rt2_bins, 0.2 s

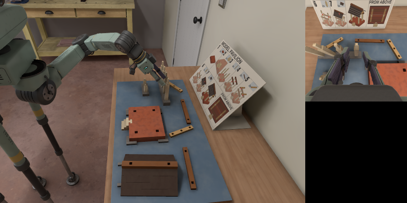R 755 73 161, 64 0 -77, -1 -100 0, 38. Base. Camera 614 -676 670, 11 76 -65, 99 -11 3

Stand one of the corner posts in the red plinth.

0 139 127 114 126 127 128 174 128 128 128
